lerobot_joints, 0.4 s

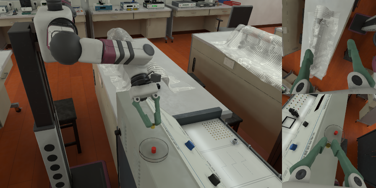R joints -12 101 110 -132 90 109, 305 -584 58, 6 -76 -64, -100 -7 -1, 13. L joints 49 122 109 -47 102 -25, 253 293 337, 37 -9 -93, -80 -54 -26, 100. Torso joints 932. Camera 104 -1075 478, 27 81 -52, 95 -30 1
{"right_j1.pos": -11.8, "right_j2.pos": 100.8, "right_j3.pos": 109.5, "right_j4.pos": -131.8, "right_j5.pos": 89.7, "right_j6.pos": 109.0, "right_grip.pos": 13, "left_j1.pos": 49.4, "left_j2.pos": 122.1, "left_j3.pos": 109.4, "left_j4.pos": -47.0, "left_j5.pos": 101.8, "left_j6.pos": -25.1, "left_grip.pos": 100, "t1.pos": 931.6}

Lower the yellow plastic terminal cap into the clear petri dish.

{"right_j1.pos": -13.4, "right_j2.pos": 99.7, "right_j3.pos": 98.4, "right_j4.pos": -131.3, "right_j5.pos": 88.3, "right_j6.pos": 107.3, "right_grip.pos": 9, "left_j1.pos": 49.6, "left_j2.pos": 121.7, "left_j3.pos": 109.3, "left_j4.pos": -47.3, "left_j5.pos": 102.1, "left_j6.pos": -24.9, "left_grip.pos": 100, "t1.pos": 931.6}
